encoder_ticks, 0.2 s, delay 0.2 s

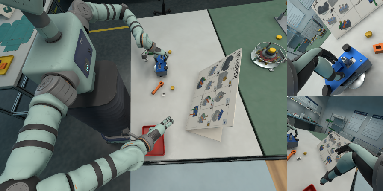R joints 109 105 -142 123 -137 -17 -107, 387 -307 1086, 14 50 -85, 88 32 34, 81, tips 13 -10 103, 18 89 104, 3 90 105. L joints 42 51 -60 120 51 -94 101, 434 160 952, 1 2 -100, -100 2 -1, 40, tips 12 -13 104, 17 -65 105, 3 -65 105. Torso joints 359. Base. Camera 381 -484 1714, -8 46 -88, 99 -4 -12
3285,3247,437,3442,486,1855,830,81,13,-10,103,18,89,104,3,90,105,2526,2627,1368,3409,2630,983,3197,40,12,-13,104,17,-65,105,3,-65,105,359,0,0,2048

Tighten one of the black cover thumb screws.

3285,3247,437,3443,485,1856,829,81,13,-10,103,18,89,104,3,90,105,2546,2735,1389,3445,2694,1190,2915,40,13,-13,104,17,-65,105,3,-65,105,359,0,0,2048
